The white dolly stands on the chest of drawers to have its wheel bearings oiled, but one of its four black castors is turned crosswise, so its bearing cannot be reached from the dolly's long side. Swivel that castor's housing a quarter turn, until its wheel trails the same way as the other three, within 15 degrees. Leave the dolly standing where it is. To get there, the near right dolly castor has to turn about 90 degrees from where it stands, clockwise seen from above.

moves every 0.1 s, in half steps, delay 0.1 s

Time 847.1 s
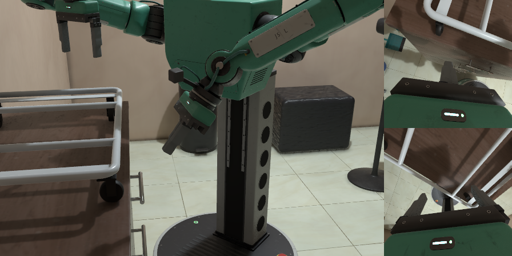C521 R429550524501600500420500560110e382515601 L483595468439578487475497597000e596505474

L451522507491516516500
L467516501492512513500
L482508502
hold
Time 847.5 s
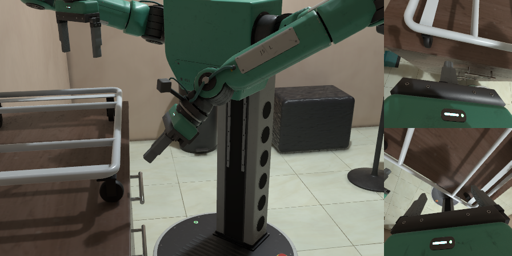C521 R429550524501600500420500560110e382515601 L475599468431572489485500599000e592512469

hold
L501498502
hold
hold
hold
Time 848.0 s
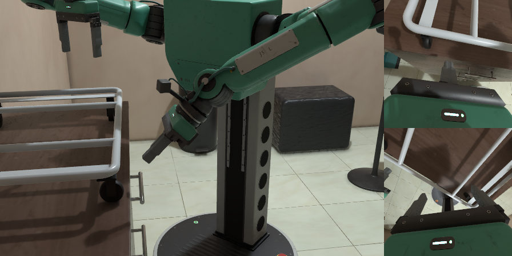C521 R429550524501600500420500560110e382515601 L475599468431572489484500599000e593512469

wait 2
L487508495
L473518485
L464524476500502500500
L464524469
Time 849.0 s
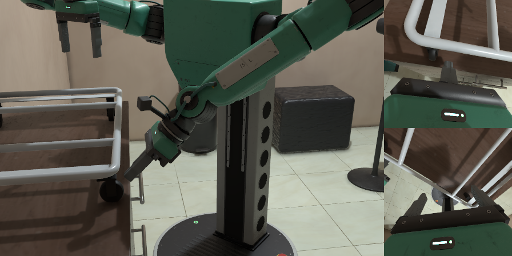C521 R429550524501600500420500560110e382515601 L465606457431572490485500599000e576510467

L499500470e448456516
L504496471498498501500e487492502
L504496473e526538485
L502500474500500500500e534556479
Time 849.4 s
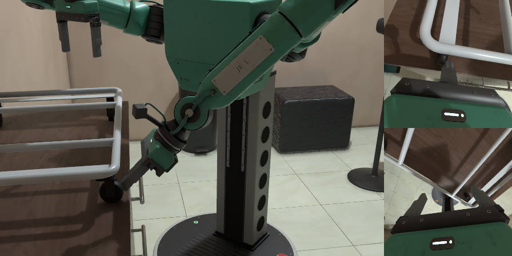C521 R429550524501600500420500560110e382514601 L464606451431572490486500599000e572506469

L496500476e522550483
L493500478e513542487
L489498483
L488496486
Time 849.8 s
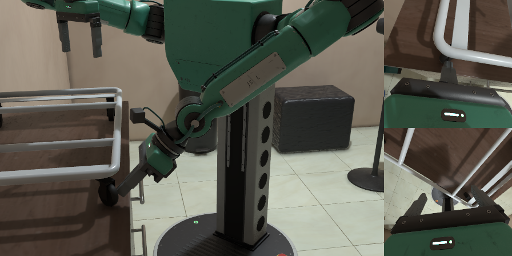C521 R429550524501600500420500560110e382515601 L463607444431572490486500599000e577517465

L489496491
L490498492e484502499
L493500497e483498500
Le490500500
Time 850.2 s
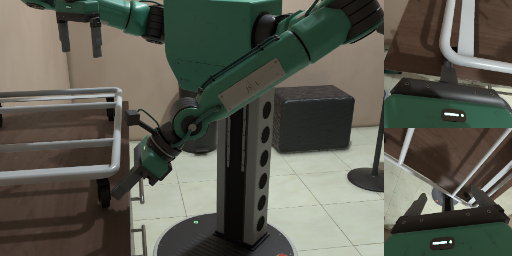C521 R429550524501600500420500560110e382514601 L461606442431572490486500599000e576518465

hold
L499496503
hold
hold
hold
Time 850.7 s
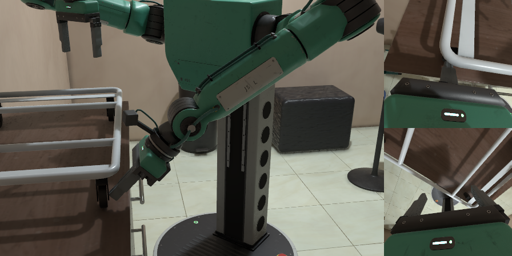C521 R429550524501600500420500560110e382514601 L461606442431572490486500599000e575517465

L499498506
hold
hold
hold
L522496507
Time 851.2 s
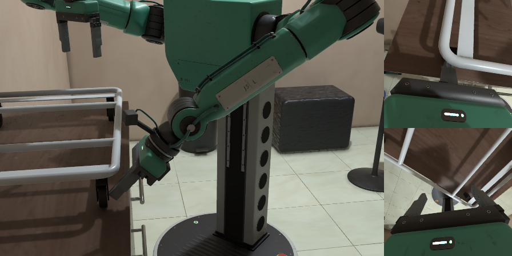C521 R429550524501600500420500560110e382514601 L460606442431572490486500599000e575516465

L546494514500500500540
L569488526500500500540
L583480533500500500540
L584470542500500500540
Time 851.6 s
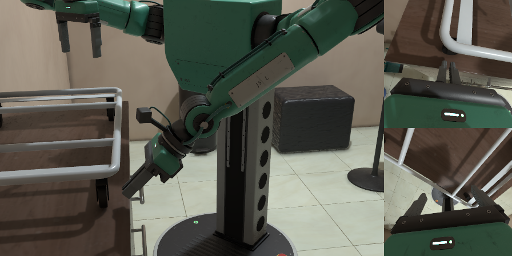C521 R429550524501600500420500560110e382514601 L469605445431572490486500599019e582513467

L579466545499500498540
L568462546499500498540
L555462545500500500531
L540468538
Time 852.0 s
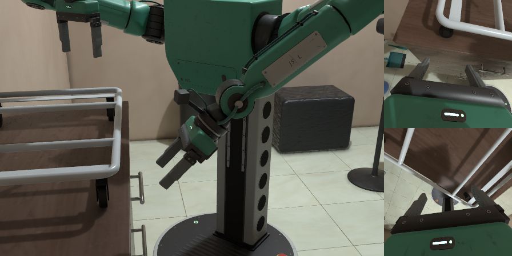C521 R429550524501600500420500560110e382515601 L486598453431572490486500599099e598504474

L528474527
L515486514501500497500
hold
hold
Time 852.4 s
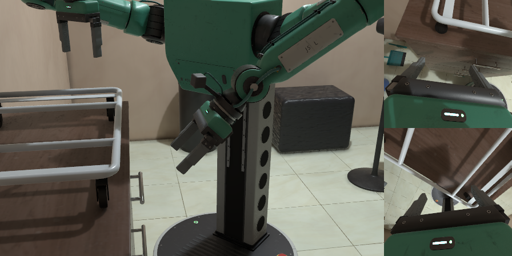C521 R429550524501600500420500560110e382515601 L492593459431572490485500599110e606502478

hold
hold
L501498504
hold
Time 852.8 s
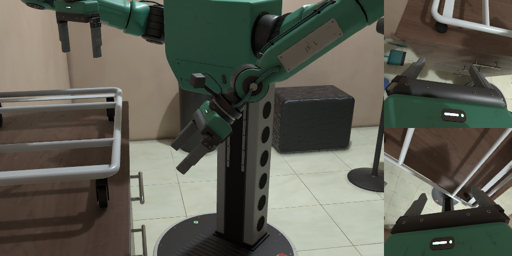C521 R429550524501600500420500560110e382515601 L492593459431572490486500599110e606502478

hold
hold
hold
hold
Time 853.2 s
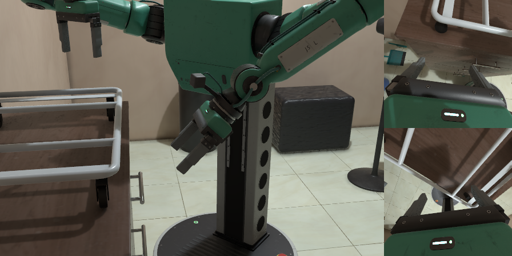C521 R429550524501600500420500560110e382515601 L492593459431572490486500599110e606502478

hold
hold
hold
hold
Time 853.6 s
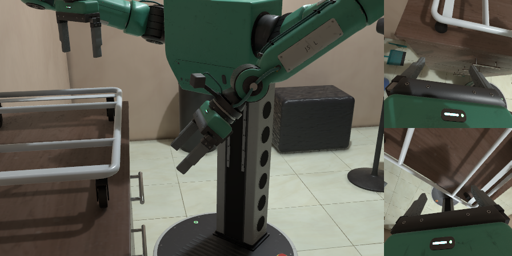C521 R429550524501600500420500560110e382515601 L492593459431572490486500599110e606502478

done
